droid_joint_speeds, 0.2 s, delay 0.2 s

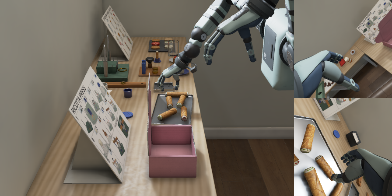R joints 134 65 4 113 12 22 -69, 453 -402 938, 1 -13 -99, 100 9 0, 49, tips 13 9 105, 18 71 105, 3 71 105, -10 70 102. L joints 166 1 -84 98 -77 -37 -11, 334 465 1349, 0 0 -100, -100 0 0, 81, tips 13 10 103, 18 -89 104, 3 -89 105, -11 -90 102. Torso joints 839. Base. Camera 491 1387 1638, 3 -92 -39, -100 -3 -2

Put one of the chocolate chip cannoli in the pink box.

[-0.35, -0.03, 0.11, -0.10, -0.26, 0.06, -0.08, 0.44, 0.002, 0.007, 0.000, 0.000, -0.003, 0.000, 0.000, -0.006, 0.000, 0.000, 0.000, 0.000, 0.00, 0.00, 0.00, 0.00, 0.00, 0.00, 0.00, 0.00, 0.000, 0.000, 0.000, 0.000, 0.000, 0.000, 0.000, 0.000, 0.000, 0.000, 0.000, 0.000, 0.000, 0.000, 0.000, 0.00]
